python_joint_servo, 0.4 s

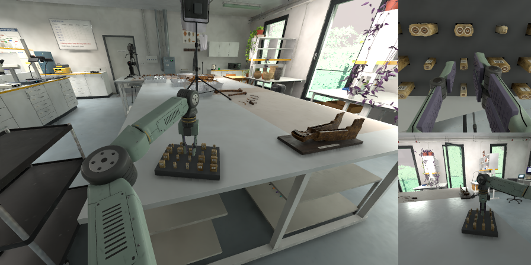R joints -20 105 80 68 79 104 -27, 806 -168 88, 0 0 -100, -41 -91 0, 26. Torso joints 617. Base. Head -18 27. Camera 243 -29 476, 85 -28 -45, -31 -95 0
arm.servo_j([-0.342, 1.840, 1.398, 1.195, 1.377, 1.824, -0.475])
arm.gripper.move(0.026)
torso.move(0.617)
base.move(0.000, 0.000, 0.000)
head.move(-0.317, 0.471)

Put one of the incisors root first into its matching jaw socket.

arm.servo_j([-0.362, 1.818, 1.408, 1.234, 1.389, 1.798, -0.483])
